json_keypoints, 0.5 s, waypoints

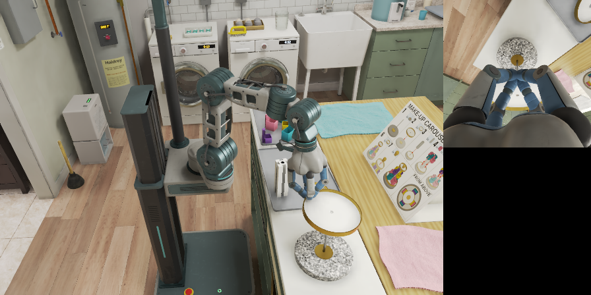R 390 -376 230, 11 -13 -98, 99 -6 12, 3, tips 0 -11 157, 10 0 156, 0 11 157, -10 0 157. Base. Camera 147 -1126 961, -1 81 -59, 100 -3 -5
{"arm": {"points": [376.5, -359.9, 348.5, 378.7, -375.0, 229.0, 401.0, -376.3, 231.7], "thumb": [0.0, -10.6, 156.6], "index": [9.9, 0.0, 156.4], "middle": [0.0, 10.9, 156.8], "ring": [-10.1, 0.0, 156.5]}, "base": [0.0, 0.0, 0.000]}

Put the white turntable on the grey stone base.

{"arm": {"points": [375.8, -359.3, 336.6, 379.6, -374.9, 217.2, 399.4, -376.0, 219.7], "thumb": [0.0, 17.4, 136.6], "index": [-29.1, -2.0, 121.5], "middle": [0.0, -29.7, 121.7], "ring": [28.9, -2.0, 123.1]}}
